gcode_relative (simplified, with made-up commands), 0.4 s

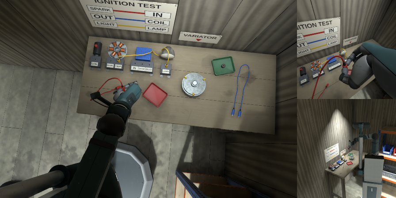R 282 422 387, -28 47 -84, 94 30 -14, 2, tips 18 33 108, 19 56 107, 6 45 63. Base. Camera 330 216 1222, 4 17 -98, 97 -25 -1

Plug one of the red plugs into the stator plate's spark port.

G91 G1 X68.3 Y-33.2 Z-86.8 A4.4 B-2.8 C-9.1 S0.0
